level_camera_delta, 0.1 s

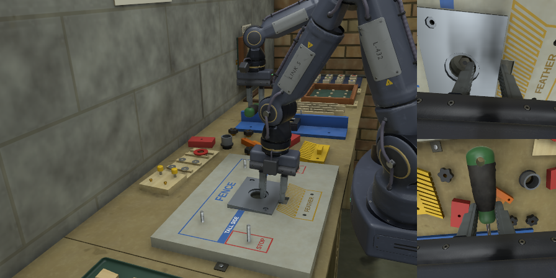R 135 344 1199, 0 100 0, -92 0 40, 25. L 131 466 821, -5 100 3, 91 5 -40, 37. Base. Camera 503, -2 35 94, 100 6 0

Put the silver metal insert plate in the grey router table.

R500500500500500500475 L501503500500500499463 B500500500
